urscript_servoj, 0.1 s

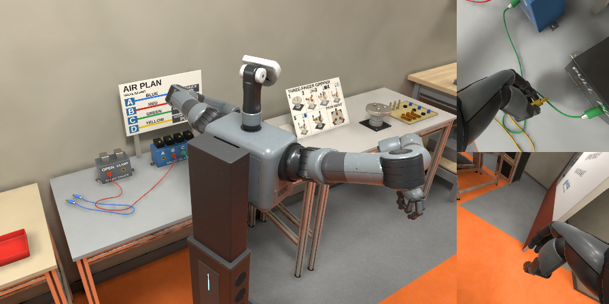R joints 59 125 -69 128 -101 95 -47, 326 -467 254, 5 -1 -100, -36 -93 -1, 30, tips 17 23 123, 26 70 124, 6 70 124, -13 40 66. L joints 42 90 -69 85 -82 61 -10, 505 455 69, 59 -14 -79, 77 -18 61, 9, tips 16 -33 124, 24 -58 125, 6 -59 124, -14 -43 56. Torso joints 743. Base. Camera -799 -661 1075, 64 57 -52, 67 -75 0
servoj([1.0379, 2.1789, -1.1966, 2.2258, -1.7557, 1.6535, -0.8246]) # right
rq_move(175) # right
set_thumb([0.017, 0.023, 0.123]) # right
set_index([0.026, 0.070, 0.124]) # right
set_middle([0.006, 0.070, 0.124]) # right
set_ring([-0.013, 0.040, 0.066]) # right
servoj([0.7380, 1.5629, -1.2118, 1.4800, -1.4351, 1.0592, -0.1685]) # left
rq_move(232) # left
set_thumb([0.016, -0.033, 0.124]) # left
set_index([0.024, -0.058, 0.125]) # left
set_middle([0.006, -0.059, 0.124]) # left
set_ring([-0.014, -0.043, 0.056]) # left
set_torso([0.743])
set_base([0.000, 0.000, 0.0000])

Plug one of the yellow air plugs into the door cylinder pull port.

servoj([1.0380, 2.1780, -1.1962, 2.2258, -1.7557, 1.6544, -0.8240]) # right
servoj([0.7362, 1.5584, -1.2103, 1.4563, -1.4264, 1.0616, -0.1893]) # left
rq_move(255) # left
set_thumb([0.019, -0.053, 0.117]) # left
set_index([0.023, -0.047, 0.121]) # left
set_middle([0.006, -0.050, 0.120]) # left
set_ring([-0.013, -0.043, 0.056]) # left
set_base([0.000, 0.000, -0.0001])
